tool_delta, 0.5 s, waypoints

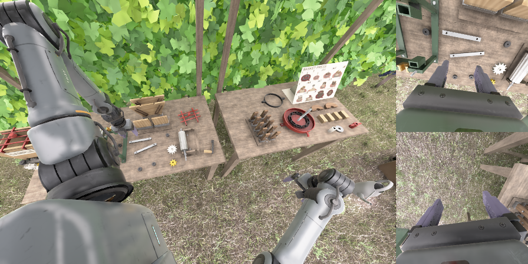R 465 681 76, 0 100 0, -54 0 84, 94. L -418 717 393, 0 100 0, 98 0 20, 61. Base. Head 57 60. Camera 905, 0 87 50, 100 0 0

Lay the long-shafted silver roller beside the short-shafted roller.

R500500500 L483643537500500500505 B500500500 E500500
